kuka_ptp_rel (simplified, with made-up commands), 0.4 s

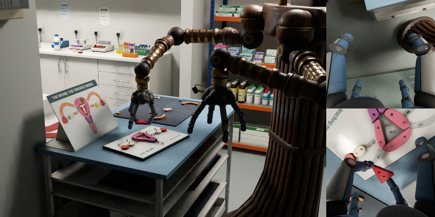R joints 39 90 -109 96 88 -71 96, 700 -184 75, -1 0 -100, 78 -62 0, 62, tips 0 -40 179, 126 0 172, 0 42 179, -126 0 172. L joints 86 78 -82 130 85 -103 132, 479 431 233, 0 0 -100, -2 -100 0, 195, tips 0 110 179, 110 0 179, 0 -110 179, -110 0 179. Torso joints 395. Base. Camera 964 1904 774, -17 -94 -29, -98 17 1

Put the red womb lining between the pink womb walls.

R: PTP_REL {A1 -10.37, A2 -2.06, A3 1.22, A4 -4.83, A5 -0.56, A6 -1.24, A7 12.20}
R: GRIP(47.2)
L: PTP_REL {A1 0.03, A2 -0.15, A3 -0.26, A4 0.08, A5 -0.29, A6 0.09, A7 0.03}
SET_torso({t1 2.4})
